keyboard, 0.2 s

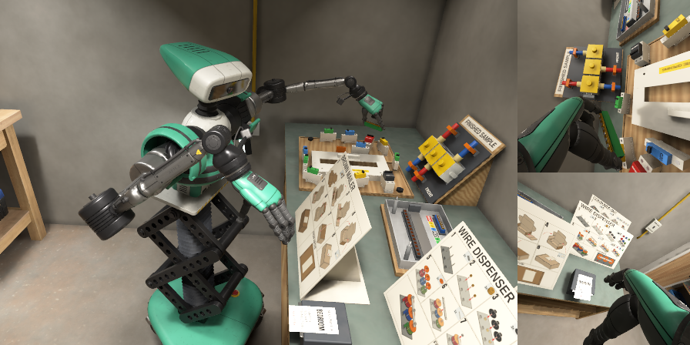R 26 517 677, 0 100 0, 92 0 -40, 96, tips 15 -12 123, 21 106 124, 4 106 125, -13 107 122, -28 104 102. L 536 637 1601, 35 90 27, -64 2 77, 59, tips 15 3 126, 16 -97 126, 7 -45 63, -10 -43 56, -22 -42 51. Base. Camera 826, 1 49 87, 100 -3 0

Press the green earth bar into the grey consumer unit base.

L> x15 B 0 0 -1.0
